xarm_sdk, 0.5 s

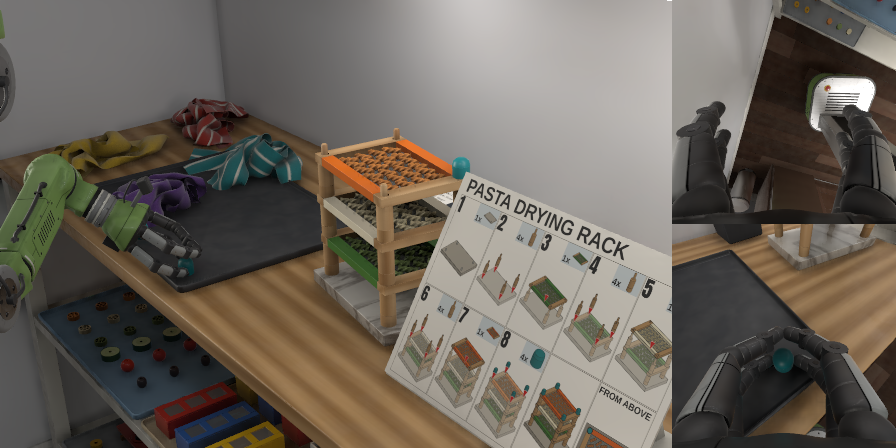R 398 -263 34, 45 -68 -57, -83 -55 0, 0, tips 18 -7 147, 18 7 147, -18 19 147, -18 -21 147. L 246 437 68, 0 0 -100, 0 -100 0, 126, tips 18 74 147, 18 -74 147, -18 -74 147, -18 74 147. Base. Camera -744 -1438 803, 73 55 -41, 58 -81 -5
right.set_servo_cartesian([397.9, -262.6, 33.9, -179.9, -55.1, -56.5])
right.set_gripper_position(0)
right.move_thumb(18.5, -6.7, 147.0)
right.move_index(18.4, 6.6, 147.1)
right.move_middle(-18.4, 18.7, 146.6)
right.move_ring(-18.4, -21.1, 146.8)
left.set_servo_cartesian([245.7, 437.1, 68.1, 179.9, 0.1, 0.0])
left.set_gripper_position(850)
left.move_thumb(18.4, 74.0, 146.6)
left.move_index(18.4, -74.1, 146.5)
left.move_middle(-18.4, -74.1, 146.5)
left.move_ring(-18.4, 74.1, 146.5)
base.move(0.0, 0.0, 0.0)

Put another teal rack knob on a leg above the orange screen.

right.set_servo_cartesian([398.0, -262.8, 67.9, -179.9, -55.1, -56.5])
right.move_thumb(18.5, -5.7, 145.0)
right.move_index(18.4, 1.6, 144.1)
right.move_middle(-18.4, 12.1, 144.7)
right.move_ring(-18.4, -16.1, 144.8)
left.set_servo_cartesian([245.7, 437.2, 68.0, 180.0, 0.1, 0.0])
base.move(-0.2, -0.1, 0.0)
